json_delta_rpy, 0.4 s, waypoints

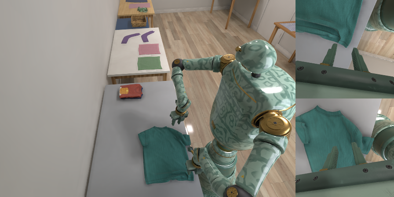R 355 -104 159, 14 -4 -99, -94 -31 -12, 36. L 300 210 78, 6 1 -100, -100 -4 -6, 39. Base. Camera 558 629 1135, -1 -71 -70, -100 5 -4

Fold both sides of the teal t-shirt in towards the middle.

{"right": {"position": {"x": -78.3, "y": 4.5, "z": -44.6}, "rotation": {"roll": 2.3, "pitch": 7.6, "yaw": -17.0}, "grip": 0.38}, "left": {"position": {"x": -3.9, "y": -2.9, "z": -12.3}, "rotation": {"roll": -0.2, "pitch": 3.3, "yaw": -2.6}}, "base": {"forward": -0.1, "left": 0.0, "turn_left": 0.0}}
